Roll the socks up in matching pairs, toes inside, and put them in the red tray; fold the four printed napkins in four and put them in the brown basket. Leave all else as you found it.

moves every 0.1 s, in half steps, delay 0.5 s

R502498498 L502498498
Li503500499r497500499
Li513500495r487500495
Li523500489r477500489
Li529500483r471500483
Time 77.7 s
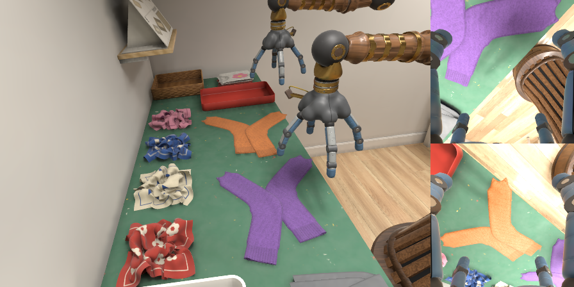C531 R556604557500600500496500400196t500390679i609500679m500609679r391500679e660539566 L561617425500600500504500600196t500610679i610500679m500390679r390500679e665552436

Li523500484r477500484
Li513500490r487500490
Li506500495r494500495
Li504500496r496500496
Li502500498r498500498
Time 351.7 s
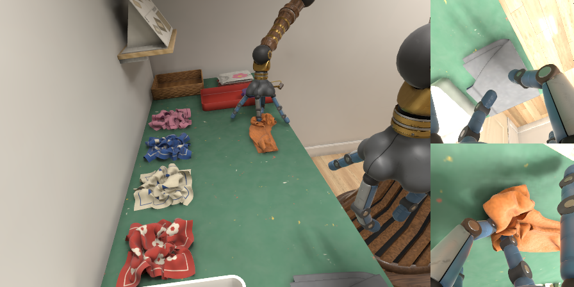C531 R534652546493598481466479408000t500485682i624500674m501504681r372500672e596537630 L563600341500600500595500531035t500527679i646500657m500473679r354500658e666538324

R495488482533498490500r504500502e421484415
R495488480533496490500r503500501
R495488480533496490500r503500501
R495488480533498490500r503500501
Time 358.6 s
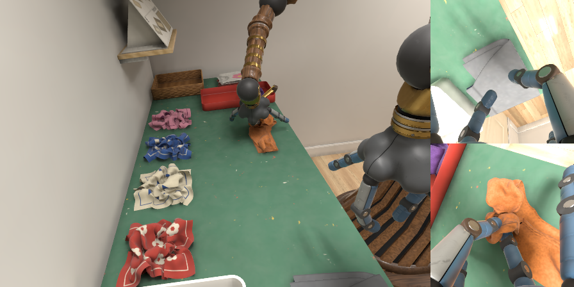C531 R530647532518574565480567429000t500485682i624500674m501504681r384500677e553535564 L563600341500600500595500531035t500527679i646500657m500473679r354500658e666538324

hold
hold
R498500502488504503500t500521487m499474484
R498502502476508507500t500512491m499486491r492500496
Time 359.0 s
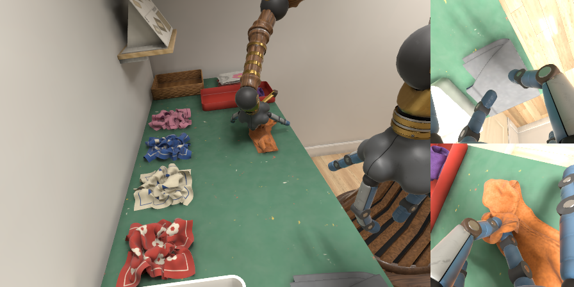C531 R531649531522569569479572434000t500485682i624500674m501504681r384500677e554538558 L563600341500600500595500531035t500527679i646500657m500473679r354500658e666538324

R498502502471508510500t500494497i513500491m499510498r483500491
R498502500471508510500t500483499i521500484m499526498r477500487
R498500498471508510500t500481499i519500486m499530498r480500487
R498500496471508512500i512500490m500524500r486500489e516494563
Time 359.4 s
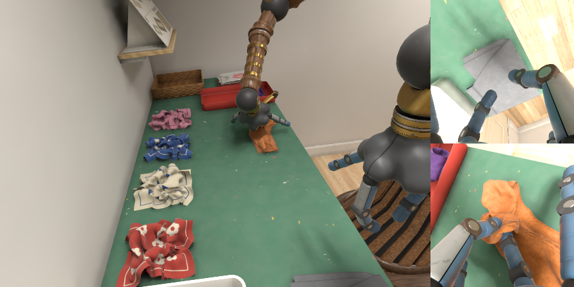C531 R531649531521570568478571433000t500485682i624500674m501504681r384500677e554538561 L563600340500600500595500531035t500527679i646500657m500473679r354500658e666538324

R498500496473508512500t500495499i508500493m500511500r492500493
R500500496473508512500t500499500i505500496
R498498498471508512500i503500497
R498498498471508512500t500503499i503500497m500496498r501500500
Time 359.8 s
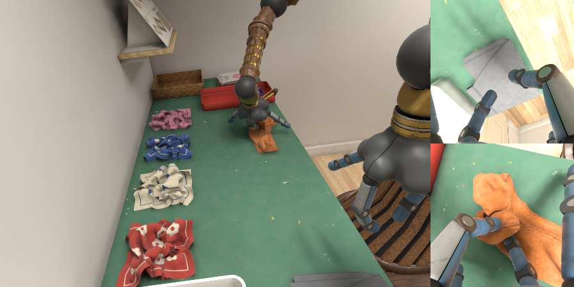C531 R530650530520584550469554422022t500475679i635500667m500517678r365500667e557536577 L563600341500600500595500531035t500527679i646500657m500473679r354500658e666538324

R498498498473508512500t500508497i498500501m500488495r506500505
R500498498473508514500t500512495i492500506m500482492r508500506
R498498500473508514500r508500506e542508560
R498498500473508514500t500493503i505500496m500510505r495500496
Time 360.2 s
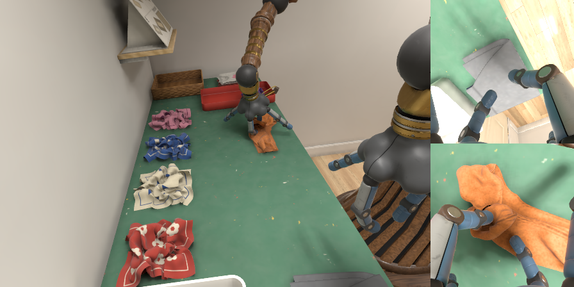C531 R529651528514594531460534415047t500466678i643500660m500533678r355500658e562536591 L563600340500600500595500531035t500527679i646500657m500473679r354500658e666538324

R500496502473508516500r493500495
R502496504475508516500r493500495
R502500504485504509500r497500498
R502504504
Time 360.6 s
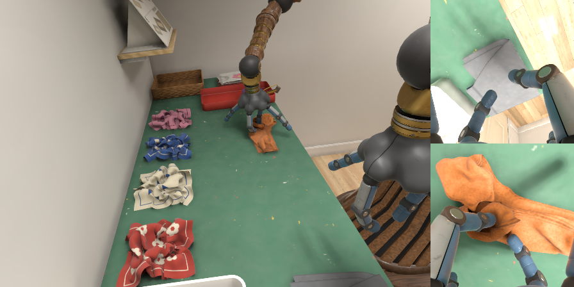C531 R528651526505599510453512413024t500476675i639500663m500520673r361500663e571538604 L563600341500600500595500531035t500527679i646500657m500473679r354500658e666538324

R500506502t500499501
R500508500
hold
Rt500499501
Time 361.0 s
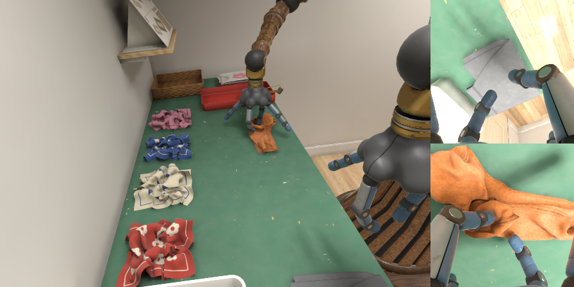C531 R527650526495600492448491415044t500468678i645500658m500532679r354500658e581541615 L563600341500600500595500531035t500527679i646500657m500473679r354500658e666538324

Rr498500498
hold
R502498502
R502492502t500498500
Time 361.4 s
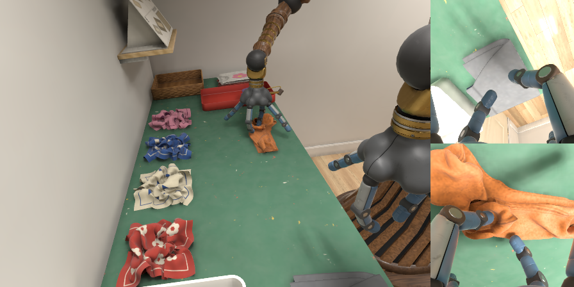C531 R527652526495599492448490415045t500467679i646500658m500532679r355500659e582542614 L563600340500600500595500531035t500527679i646500657m500473679r354500658e666538324

R502484502
R502478502
R502478502
R500478502t500501500
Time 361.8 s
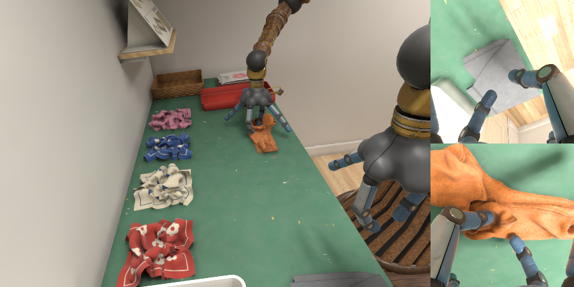C531 R527651526495599492448490415045t500468679i646500658m500532679r356500659e582542614 L563600341500600500595500531035t500527679i646500657m500473679r354500658e666538324

R500478502
R502480502
R502482502e494488502
R502488502e494490500
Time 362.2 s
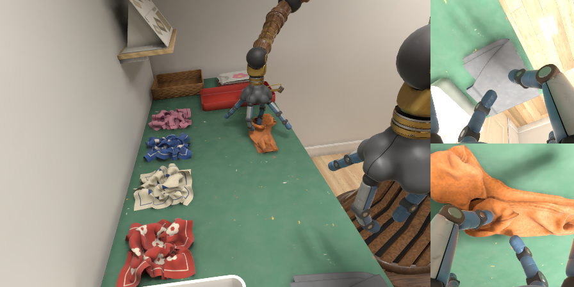C531 R527647526494599491448490415047t500466679i646500658m500532679r356500659e582540616 L563600341500600500595500531035t500527679i646500657m500473679r354500658e666538324

Re496496498
hold
hold
R509498513500502500500t500498500m500503500
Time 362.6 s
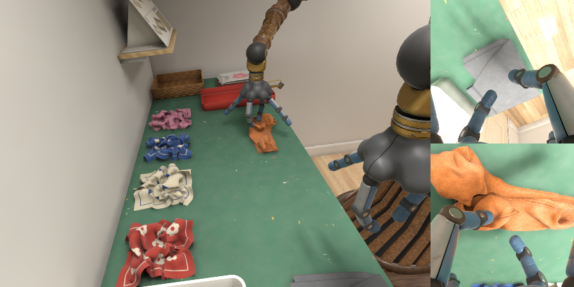C531 R527643526494599491448490415046t500467679i646500658m500532679r356500659e581538617 L563600341500600500595500531035t500527679i646500657m500473679r354500658e666538324

R518498525500504500500
R522498531498506500500
R522500531
R520500529500504500500
R520498529502506500500
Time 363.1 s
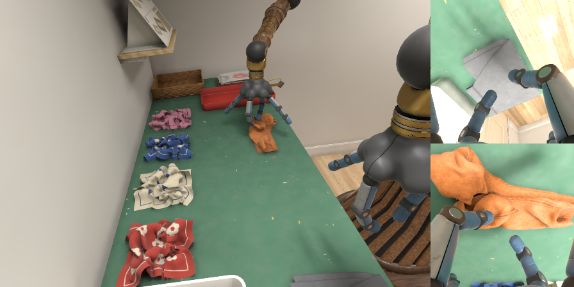C531 R527643526495599491448490415046t500467679i646500658m500532679r356500659e581537618 L563600340500600500595500531035t500527679i646500657m500473679r354500658e666538324

R520498529
R522500529500504500500
R522500529500504500500
R522498529500504500500e519492519
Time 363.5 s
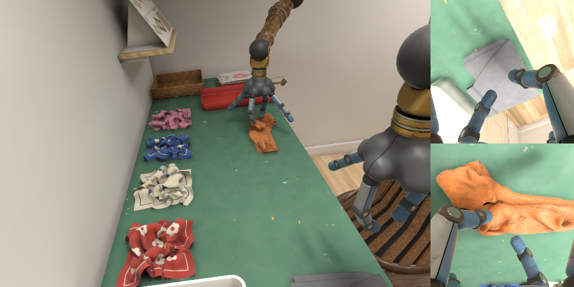C531 R532642532494599491445489417051t500465679i646500658m500535679r356500659e587537623 L563600341500600500595500531035t500527679i646500657m500473679r354500658e666538324

R520500529500504500500e517490519
R520500529500506498500
R520498529500506498500
R520498531500504500500
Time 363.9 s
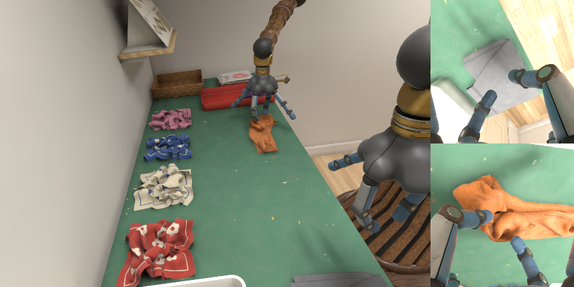C531 R536642538494599492442490419051t500465679i646500658m500535679r356500659e593536628 L563600341500600500595500531035t500527679i646500657m500473679r354500658e666538324

R522500529500504500500
R520500527500504500500
R513498517
hold
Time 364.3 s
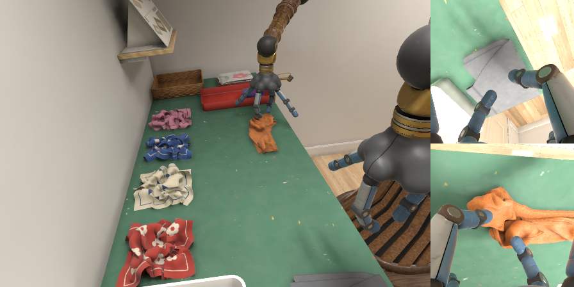C531 R540642544494599492439490422051t500465679i646500658m500535679r356500659e598535633 L563600341500600500595500531035t500527679i646500657m500473679r354500658e666538324

hold
R500500500
R502502500500502500500
R506514502500508500500
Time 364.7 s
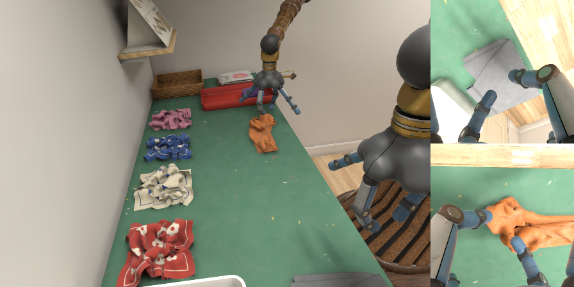C531 R544642550493599492436490423051t500465679i646500658m500535679r356500659e603534636 L563600341500600500595500531035t500527679i646500657m500473679r354500658e666538324

R508524506500514500500
R506528504
R502528502
R500526502
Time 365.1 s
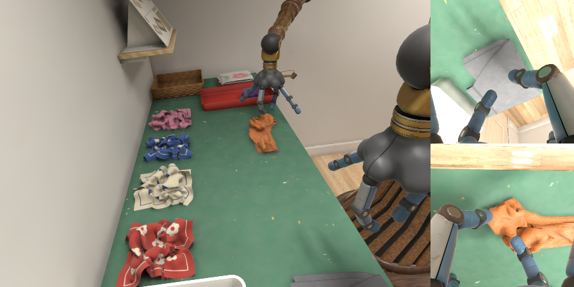C531 R544642550493599492436490424051t500465679i646500658m500535679r356500659e603534636 L563600341500600500595500531035t500527679i646500657m500473679r354500658e666538324

R500524502
R502518500
R504510500
R502508502
